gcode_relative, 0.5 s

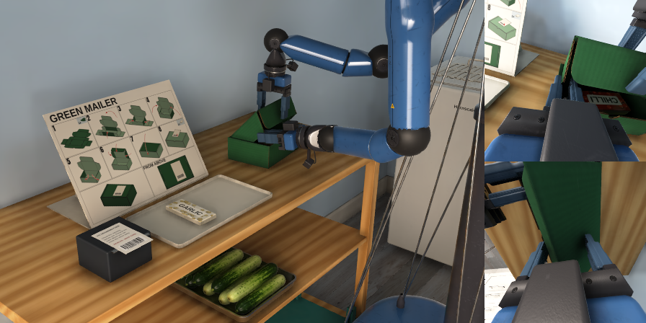R 555 52 137, 3 0 -100, 99 13 3, 73. L 509 155 97, 98 15 -16, 15 -99 3, 16. Base. Camera -524 1486 731, 59 -70 -39, -77 -64 0

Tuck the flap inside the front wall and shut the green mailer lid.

T1 G91 G1 X0.9 Y-0.2 Z-5.5 A0.3 B-1.0 C0.0 S72.4
T2 G91 G1 X-71.5 Y32.0 Z18.9 A12.9 B15.7 C-1.5 S16.2
